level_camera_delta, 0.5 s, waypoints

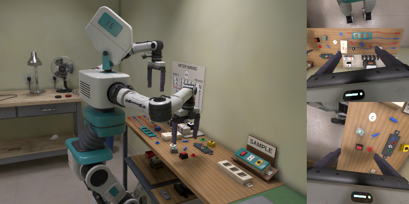R 179 490 1129, -1 100 2, 84 0 54, 128. L 24 290 1463, 0 100 0, -55 0 83, 128. Base. Camera 605, 1 26 97, 100 -3 0

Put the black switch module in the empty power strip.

R503516508498509498500 L500500500 B500500500
